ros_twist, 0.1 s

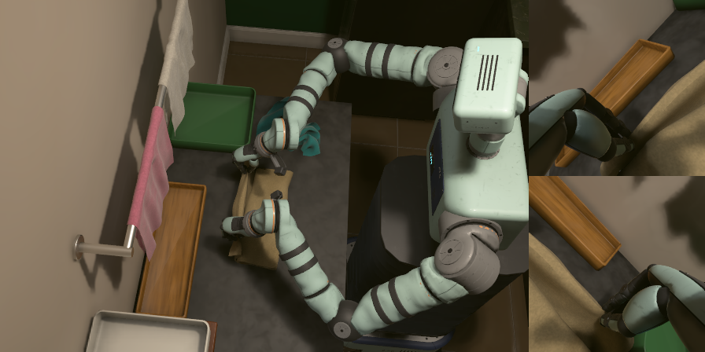R 540 -72 75, 1 2 -100, 100 -2 1, 0, tips 12 28 104, 18 40 105, 3 41 104. L 545 116 73, 1 -2 -100, -100 1 -1, 0, tips 12 -26 105, 17 -39 104, 3 -37 105. Base. Camera 439 671 1471, 3 -46 -89, -100 -9 2

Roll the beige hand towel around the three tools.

right_twist: {linear: {x: -0.049, y: -0.003, z: 0.037}, angular: {x: 0.00, y: 0.00, z: 0.00}}
right_gripper: {position: 0.000}
right_thumb: {thumb_x: 0.000, thumb_y: 0.000, thumb_z: 0.000}
right_index: {index_x: 0.000, index_y: 0.000, index_z: 0.000}
right_middle: {middle_x: 0.000, middle_y: 0.000, middle_z: 0.000}
left_twist: {linear: {x: -0.051, y: 0.002, z: 0.043}, angular: {x: 0.00, y: 0.00, z: 0.00}}
left_gripper: {position: 0.000}
left_thumb: {thumb_x: 0.000, thumb_y: 0.000, thumb_z: 0.000}
left_index: {index_x: 0.000, index_y: 0.000, index_z: 0.000}
left_middle: {middle_x: 0.000, middle_y: 0.000, middle_z: 0.000}
cmd_vel: {linear: {x: 0.000, y: 0.000}, angular: {z: 0.00}}
